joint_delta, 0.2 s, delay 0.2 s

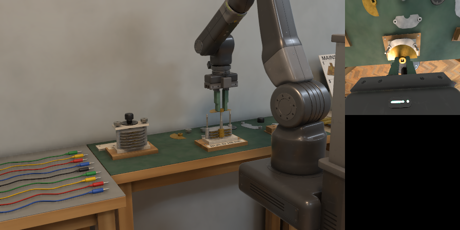R joints -11 28 102 0 50 10, 467 11 141, -1 0 -100, 1 -100 0, 18. Torso joints 513. Base. Camera -826 749 494, 89 -38 -25, -40 -92 -3

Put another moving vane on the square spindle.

R500528513500458500482
